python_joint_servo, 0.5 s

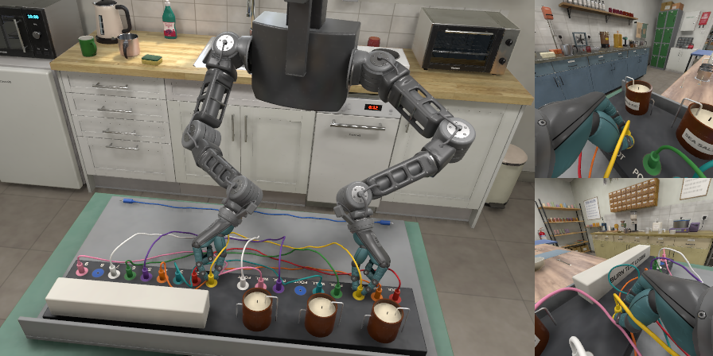R joints 47 5 -52 70 -11 -78 118, 725 -47 72, 55 27 -79, 51 -86 6, 0, tips 19 37 124, 16 57 125, 6 45 63, -11 43 55. L joints 65 52 -82 98 24 -77 139, 653 316 76, 52 -18 -84, -33 -94 -1, 1, tips 17 -36 124, 17 -58 126, 6 -45 62, -10 -43 55. Torso joints 492. Base. Camera 1387 269 899, -78 -21 -59, -28 96 3
right.servo_j([0.829, 0.090, -0.903, 1.221, -0.184, -1.358, 2.058])
right.gripper.move(0.000)
right.move_thumb(0.019, 0.037, 0.124)
right.move_index(0.016, 0.057, 0.125)
right.move_middle(0.006, 0.045, 0.063)
right.move_ring(-0.011, 0.043, 0.055)
left.servo_j([1.137, 0.913, -1.433, 1.718, 0.421, -1.347, 2.419])
left.gripper.move(0.001)
left.move_thumb(0.017, -0.036, 0.124)
left.move_index(0.017, -0.058, 0.126)
left.move_middle(0.006, -0.045, 0.062)
left.move_ring(-0.010, -0.043, 0.055)
torso.move(0.492)
base.move(0.000, 0.000, 0.000)

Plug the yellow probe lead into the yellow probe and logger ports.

right.servo_j([0.850, 0.073, -0.894, 1.192, -0.182, -1.351, 2.053])
right.move_thumb(0.017, 0.057, 0.115)
right.move_index(0.020, 0.037, 0.116)
right.move_middle(0.006, 0.045, 0.064)
right.move_ring(-0.010, 0.043, 0.057)
left.servo_j([1.144, 0.902, -1.426, 1.699, 0.423, -1.348, 2.405])
left.gripper.move(0.000)
left.move_thumb(0.018, -0.058, 0.115)
left.move_index(0.020, -0.034, 0.115)
left.move_middle(0.007, -0.045, 0.064)
left.move_ring(-0.010, -0.043, 0.056)
